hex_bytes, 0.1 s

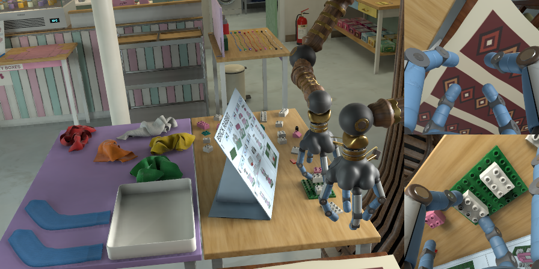R 355 861 1495, 1 100 1, -100 1 -6, 42, tips 0 -32 178, 123 0 175, 0 30 178, -115 0 177. L 344 750 1070, 0 100 0, 100 0 -9, 60, tips 0 40 179, 40 0 179, 0 -40 179, -40 0 179. Base. Camera 909, -3 41 91, 100 8 0

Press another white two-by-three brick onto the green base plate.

7FD7FE807800800800DC2800800800800800800800800800800800800800800800800800800B0E800800800800800800800800800800800800800800800
